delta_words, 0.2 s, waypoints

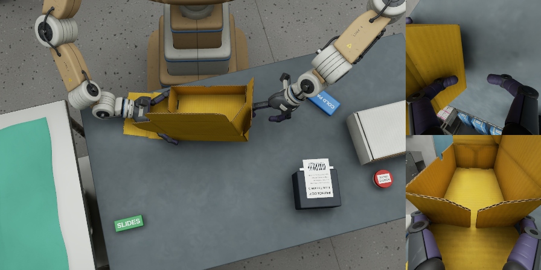R -75 1258 374, 97 24 -6, -7 1 -100, 126, tips 0 -87 138, 0 89 137. L 177 1201 349, -47 87 -16, 88 46 -5, 50, tips 0 32 130, 0 -35 131. Base. Camera 1280, 0 97 24, 100 0 0

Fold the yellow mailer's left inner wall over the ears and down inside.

R right 2 tipaway 0t500505503i500494504 L right 14 down 10 near 1 tipright 1 close 1t500500500i500500501 B500500500
